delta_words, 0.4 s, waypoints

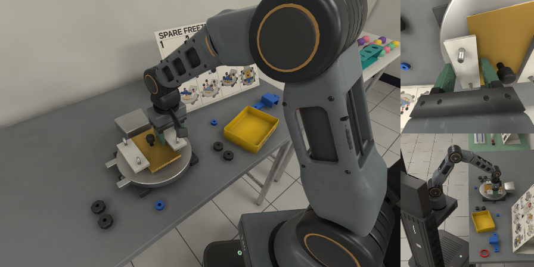R -86 456 447, 0 100 0, -78 0 -62, 55. Base. Camera 529, 1 71 70, 100 -2 0

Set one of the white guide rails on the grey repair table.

R right 0 tipaway 0 close 40 B500500500
